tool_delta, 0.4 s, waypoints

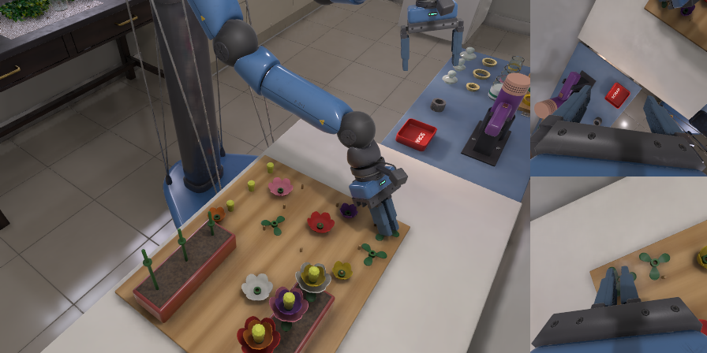R 263 679 526, 37 82 -44, -77 0 -64, 13. L 374 458 825, 18 95 -25, -96 23 19, 94. Base. Camera 711, 0 71 71, 100 0 0

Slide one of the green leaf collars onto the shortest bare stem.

R516518458494500509497 L500500500 B500500500
